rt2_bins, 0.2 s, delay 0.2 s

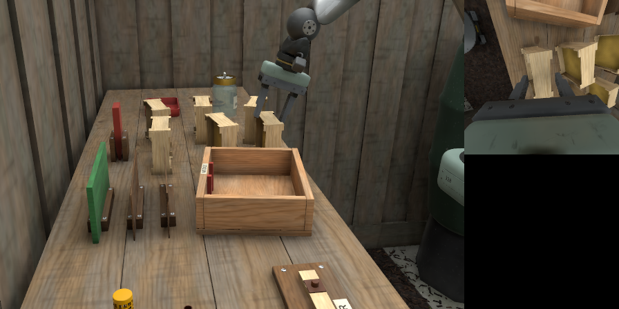R 519 -206 113, 31 0 -95, 95 1 31, 55. Camera 779 827 437, -15 -92 -37, -99 16 1

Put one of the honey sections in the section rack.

0 128 128 127 128 128 128 146
